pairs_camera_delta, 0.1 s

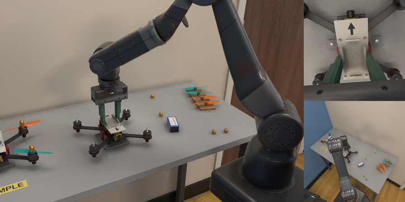R -141 59 1086, -3 89 46, -87 20 -45, 42. Camera 624, 3 -89 -45

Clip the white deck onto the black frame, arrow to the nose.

position x=+0 y=+1 z=+0 rotation rx=-0.1 ry=+0.0 rz=+0.1 grip=+14
